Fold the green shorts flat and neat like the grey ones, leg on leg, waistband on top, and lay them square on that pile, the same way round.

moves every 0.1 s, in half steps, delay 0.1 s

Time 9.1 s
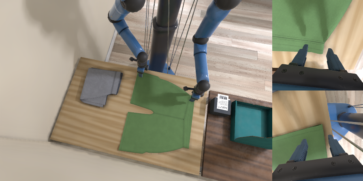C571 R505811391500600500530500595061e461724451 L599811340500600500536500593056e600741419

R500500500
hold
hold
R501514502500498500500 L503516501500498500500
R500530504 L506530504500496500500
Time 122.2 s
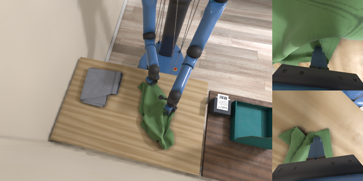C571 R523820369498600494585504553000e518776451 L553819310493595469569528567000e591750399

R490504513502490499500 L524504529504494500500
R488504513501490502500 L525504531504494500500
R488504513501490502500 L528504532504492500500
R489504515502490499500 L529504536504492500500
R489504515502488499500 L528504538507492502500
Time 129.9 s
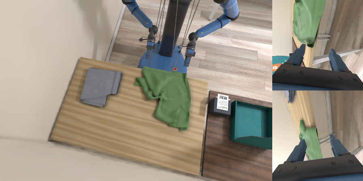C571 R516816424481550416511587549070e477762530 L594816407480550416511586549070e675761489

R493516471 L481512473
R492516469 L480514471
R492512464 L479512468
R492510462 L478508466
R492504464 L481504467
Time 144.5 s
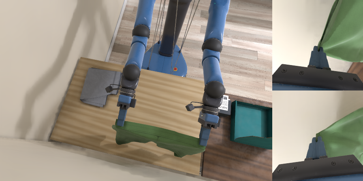C571 R479689270479534409508594534003e502699397 L565689250479534408508594533003e597700375

hold
hold
hold
hold
hold
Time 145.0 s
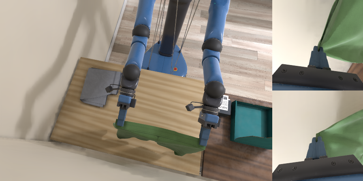C571 R479689270479534409508594534003e502699397 L565689250479534408508594533003e597700375

hold
hold
hold
hold
hold
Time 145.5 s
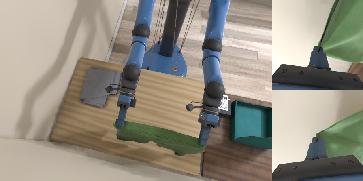C571 R479689270479534409508594534003e502699397 L565689250479534408508594533003e597700375

hold
hold
hold
hold
hold
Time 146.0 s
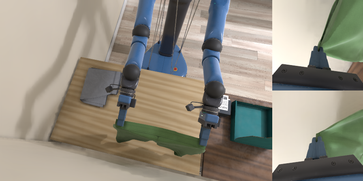C571 R479689270479534409508594534003e502699397 L565689250479534408508594533003e597700375

hold
hold
hold
hold
hold
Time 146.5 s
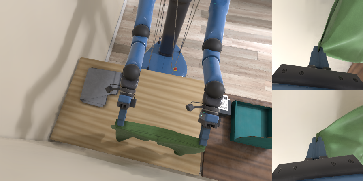C571 R479689270479534409508594534003e502699397 L565689250479534408508594533003e597700375

hold
hold
hold
hold
hold
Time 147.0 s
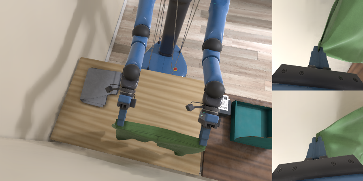C571 R479689270479534409508594534003e502699397 L565689250479534408508594533003e597700375

hold
hold
hold
hold
hold
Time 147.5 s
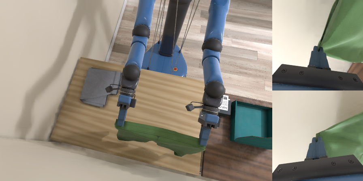C571 R479689270479534409508594534003e502699397 L565689250479534408508594533003e597700375

R503508512 L504508511500500500500
R504520520500500500500 L506520521
R505528524502500499500 L506526526502500499500
R506526526 L506524526
R507528529 L507526528
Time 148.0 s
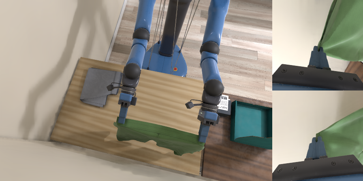C571 R480694274479535409508594535003e503707398 L566693255479535409508594535003e597708377

R508528531502500499500 L507528529500500500500
R507528534 L507528534502500499500
R508530536 L508530536
R508532538502500499500 L508532538502500499500
R508532538 L509532539
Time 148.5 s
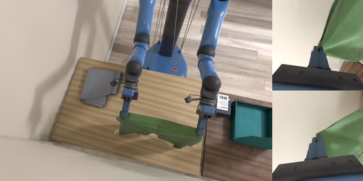C571 R482703283479537409508593536003e503723402 L568702263479537409508593536003e598723380

R509532539 L510532541502500499500
R511534543502500499500 L511534543
R510532548 L511532545502500499500
R511532549503500501500 L510532548
R512534551 L512534551502500499500
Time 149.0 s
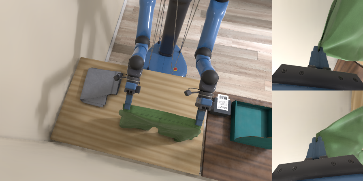C571 R484712295480539410509592537003e505738409 L571712275479539410509592538003e600738387

R512536553502500499500 L512536553
R511538556 L513538555503500501500
R513542559502500499500 L513544559504500500500
R513550561504500499500 L514550563504498499500
R515558565504500500500 L515556565504498499500
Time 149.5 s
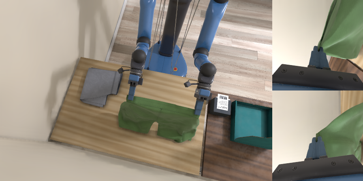C571 R488723310480540411509591539003e507753420 L574723291479541411509591540003e602753397

R514564570504502500500 L516564569504500499500
R516568573504502499500 L515570571
R516572573504500499500 L516572573504500499500
R517576575504500499500 L517574575
R517576575504500499500 L517576575504500500500
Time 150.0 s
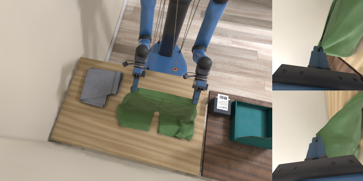C571 R492742330480544412510590543003e510769438 L579742310480544412510590543003e607769416

R517576575504500500500 L517576575504500500500
R516578573 L517576575504500499500
R516578573502500499500 L518578573
R516578573504500499500 L518578573502500499500
R518576573 L516576573502500499500
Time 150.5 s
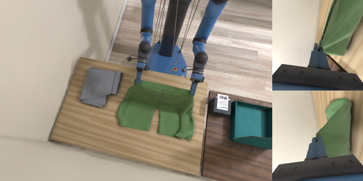C571 R497764351480547414510589545003e514781465 L584764331480547414510589545003e614781442

R517574571502500499500 L515576571504500499500
R516574567502500499500 L516574567
R514572563502500499500 L514572563
R513570561 L513572561
R513570559502500499500 L515570559502500499500
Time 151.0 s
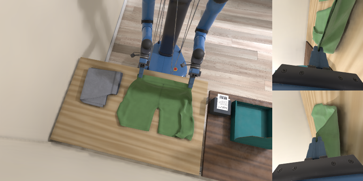C571 R502785369480548415511588547003e516783492 L588784350480548415511588547003e623783469

R513568559 L515568559
R513564555502500499500 L513564555503500501500
R512560551 L512558551
R510552548502500499500 L510552548502500499500
R509546546 L509546546
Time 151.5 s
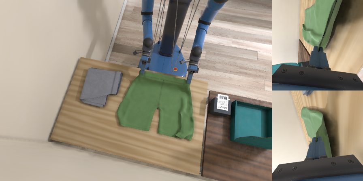C571 R505802385481550415511587548003e515780513 L591802365480550415511587548003e630779488

R510540541 L510540541
R509536539 L509536539
R508532538 L508532538
R508528536 L509528535
R506526532 L508526531
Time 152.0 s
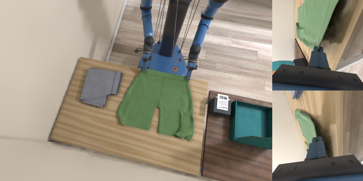C571 R508813396481550415511587549003e513776524 L594812376480550416511587549003e635775498

R507524529 L507524529
R507520528 L507520528
R506516526 L506516526
R504514522 L505514524
R504510520 L504510520
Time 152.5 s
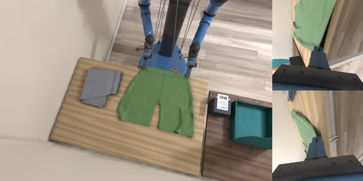C571 R509818403481550415511587548003e510773530 L596818384480550416511587549003e639772504

R503506512 L503506512
hold
hold
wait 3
L499500498
hold
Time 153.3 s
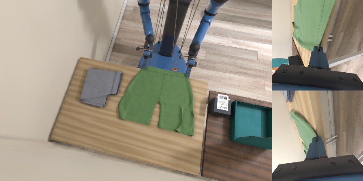C571 R510820405481550415511587549003e508771532 L596819386480550416511587549003e641770505

hold
hold
R500500500500500500525
hold
hold
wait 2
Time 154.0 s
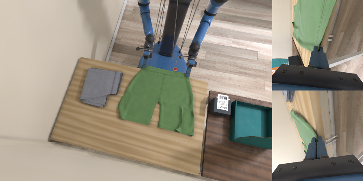C571 R510820405481550415511587548013e508772532 L596819386480550416511587549003e641771505

hold
hold
hold
R493500503
R478500511
R465498514
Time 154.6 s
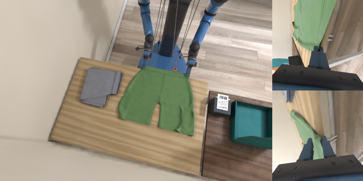C571 R508820406481550415511587549028e509771532 L596819385481550416511587549003e641771505

R458494512
R452492510502500499495
R455472500502504495500
R463444487502510484491
R467430476505512479500
